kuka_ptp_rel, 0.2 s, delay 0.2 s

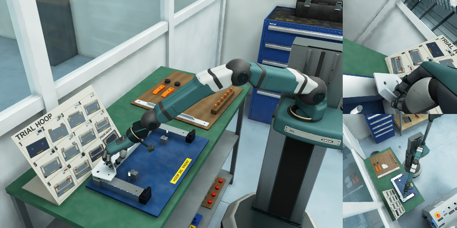R joints 50 64 59 8 -6, 575 -604 900, 9 -20 -97, 68 -70 21, 0, tips 12 41 123, 21 53 125, 5 55 125. Torso joints 647. Base. Camera 1295 10 1746, -74 -38 -55, -46 89 1

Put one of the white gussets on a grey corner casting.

PTP_REL {A1 -0.03, A2 0.08, A3 -0.12, A4 0.05, A5 0.02}
